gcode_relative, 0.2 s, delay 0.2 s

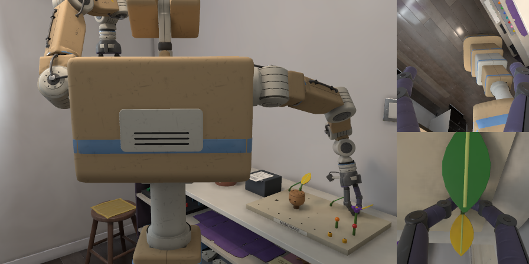R 257 -659 35, -22 -17 -96, 61 -80 0, 7, tips 0 -12 146, 0 12 147. L 403 244 505, 0 0 -100, 0 -100 0, 126, tips 0 75 146, 0 -74 147. Base. Camera -868 -85 565, 98 0 -20, 0 -100 -1

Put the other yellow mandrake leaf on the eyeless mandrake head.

T1 G91 G1 X-0.1 Y-0.3 Z6.4 A0.0 B0.0 C0.0 S0.0
T1 M100 (thumb) 0.0 5.6 -1.7
T1 M100 (index) 0.0 -8.5 -3.6
